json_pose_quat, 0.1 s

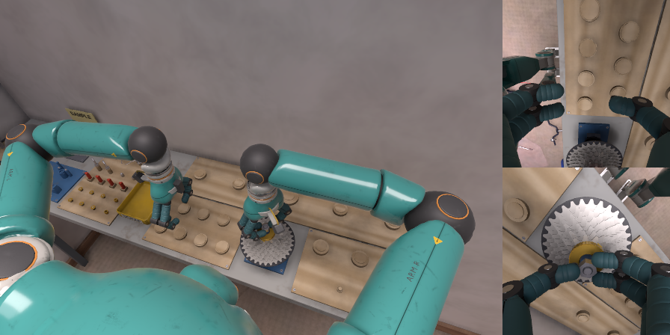R 339 -49 123, 0 2 -100, -73 69 1, 11, tips 0 -15 128, 12 13 130, -12 13 130. L 309 172 140, -1 2 -100, 100 -1 -1, 45, tips 0 32 130, 12 -30 131, -12 -31 131. Base. Camera 13 -206 749, 59 31 -74, 36 -93 -10
{"right": {"position": [0.339, -0.049, 0.123], "rotation": [0.005, -0.396, 0.918, 0.007], "gripper": 0.011, "thumb": [0.000, -0.015, 0.128], "index": [0.012, 0.013, 0.130], "middle": [-0.012, 0.013, 0.130]}, "left": {"position": [0.309, 0.172, 0.140], "rotation": [0.011, -0.710, -0.705, -0.003], "gripper": 0.045, "thumb": [0.000, 0.032, 0.130], "index": [0.012, -0.030, 0.131], "middle": [-0.012, -0.031, 0.131]}, "base": [0.000, 0.000, 0.000]}

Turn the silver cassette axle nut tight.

{"right": {"position": [0.338, -0.049, 0.123], "rotation": [0.004, -0.153, 0.988, 0.011], "gripper": 0.000, "thumb": [0.000, -0.012, 0.128], "index": [0.012, 0.010, 0.129], "middle": [-0.012, 0.011, 0.129]}, "left": {"position": [0.309, 0.171, 0.140], "gripper": 0.046, "thumb": [0.000, 0.033, 0.130], "index": [0.012, -0.031, 0.131]}}
